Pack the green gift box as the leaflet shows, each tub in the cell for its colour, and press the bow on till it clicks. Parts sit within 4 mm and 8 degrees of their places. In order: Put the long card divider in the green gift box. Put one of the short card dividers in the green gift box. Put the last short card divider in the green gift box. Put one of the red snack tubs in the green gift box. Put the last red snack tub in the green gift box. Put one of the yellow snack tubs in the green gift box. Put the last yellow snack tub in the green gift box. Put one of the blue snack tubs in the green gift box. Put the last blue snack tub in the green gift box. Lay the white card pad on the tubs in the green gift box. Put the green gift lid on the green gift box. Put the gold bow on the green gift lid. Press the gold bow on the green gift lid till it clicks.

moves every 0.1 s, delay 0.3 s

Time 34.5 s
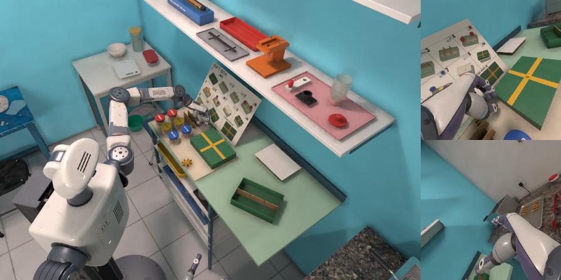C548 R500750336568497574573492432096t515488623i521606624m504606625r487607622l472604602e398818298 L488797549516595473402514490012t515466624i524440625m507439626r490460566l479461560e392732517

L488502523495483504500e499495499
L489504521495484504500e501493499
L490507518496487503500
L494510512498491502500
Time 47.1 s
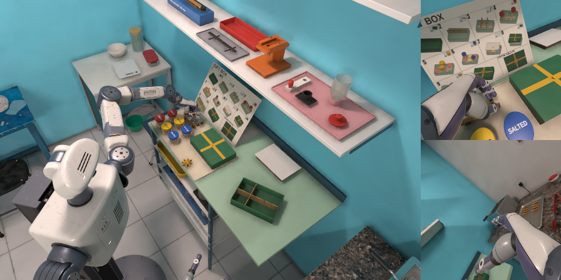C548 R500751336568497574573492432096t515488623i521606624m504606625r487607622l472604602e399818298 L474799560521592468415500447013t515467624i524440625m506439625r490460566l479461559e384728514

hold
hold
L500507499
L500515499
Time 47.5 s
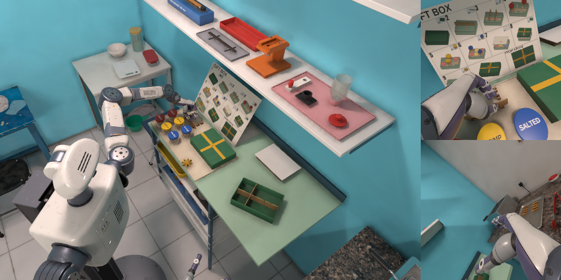C548 R500751336568497574573492432096t515488623i521606624m504606625r487607622l472604602e399818298 L472801563521593468417500445013t515467624i524440625m506439625r490460566l479461559e385730515

L500517500
L500515500
L500509500
hold
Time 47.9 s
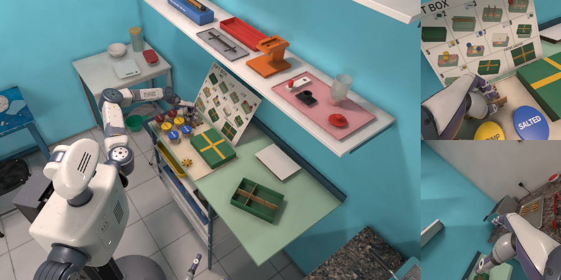C548 R500751336568497574573492432096t515488623i521606624m504606625r487607622l472604602e399818298 L472805563521593468417500445013t515467624i524440625m506439625r490460566l479461559e385732515

hold
Lt500495500i500505500m500505500
hold
Lt500495500i500505500m500505500
Lt500495500i500505500m500505500
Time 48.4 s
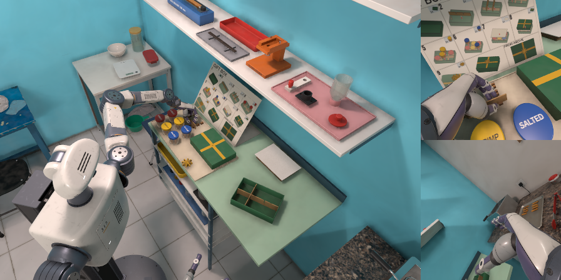C548 R500751336568497574573492432096t515488623i521606624m504606625r487607622l472604602e399818298 L472808563521593468416500445013t515467624i524440625m506440625r490460566l479461559e386734515

Lt500496500i500505500m500505500
Lt500499499i500501499m500501499
Lt501494497i499502498m500501498r500500498l500500499
Lt501492497m500502498r500500497l500500497
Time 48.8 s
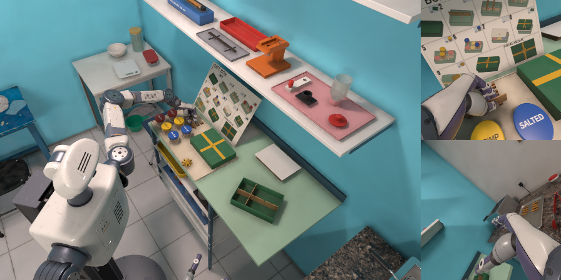C548 R500751336568497574573492432096t515488623i521606624m504606625r487607622l472604602e399818298 L472808563521593468417500445000t515462625i524446626m506446626r490460566l479461559e386734515

Li499503499r500500497l501500497
Lr500500497
Lr500500497l501499498
Lr500500497l500500498
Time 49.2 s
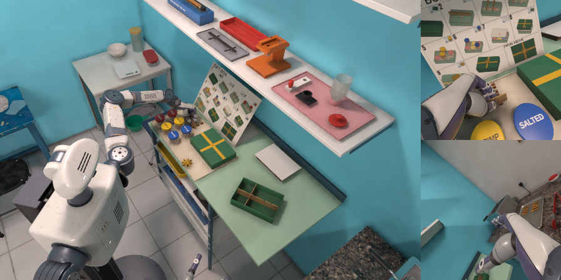C548 R500751336568497574573492432096t515488623i521606624m504606625r487607622l472604602e399818298 L472808563521593468417500445000t515460624i524446625m507446625r490460564l479461557e386734515

hold
L500498500r500499497l500499498
L500487500
L501476498
L507469488500503500500
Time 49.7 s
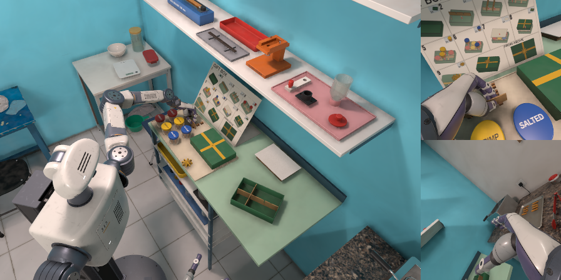C548 R500751336568497574573492432096t515488623i521606624m504606625r487607622l472604602e399818298 L472808563521593468417500445000t515460624i524446625m507446625r490460560l479461554e386734515

L516468476501506500500t501494498r500499499l500499499
L523477465501508500500
L527488458500509500500
L529495455500510500500e511489502
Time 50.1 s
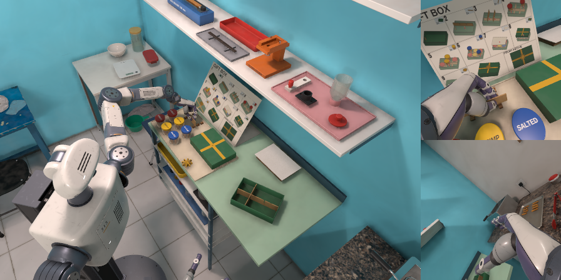C548 R500750336568497574573492432096t515488623i521606624m504606625r487607622l472604602e399818298 L473799561520593468416500446000t515460624i524447625m507446625r490459558l479459553e384729514

L530499455500511500500e515490503
L530500455500511500500
L530500454500511500500
L530500454501511500500
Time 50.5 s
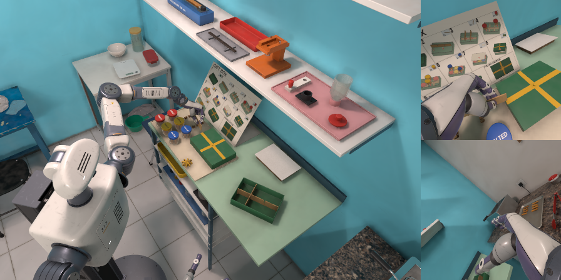C548 R500750336568497574573492432096t515488623i521606624m504606625r487607622l472604602e399818299 L484793544516593467409501458000t515460624i524447625m507446625r490458558l478458552e386722514

L530500455501510500500
L530500454500511500500
L530500454500511500500
L530500454500510500500
